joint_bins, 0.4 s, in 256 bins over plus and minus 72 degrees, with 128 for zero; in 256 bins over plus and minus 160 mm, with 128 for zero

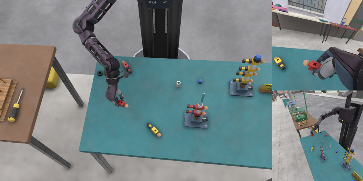R joints 45 48 -63 98 26 -53 93, 572 -180 138, 21 41 -89, 89 -46 0, 7, tips 13 25 104, 13 53 105, 5 37 53, -8 35 48, -18 35 43. Torso joints 686. Base. Camera 1130 43 1394, -45 -11 -89, -7 99 -8

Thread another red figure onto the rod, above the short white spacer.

142 114 124 133 135 112 124 0 128 128 128 128 128 128 128 129 127 127 129 127 128 128 128 128 128 128 128
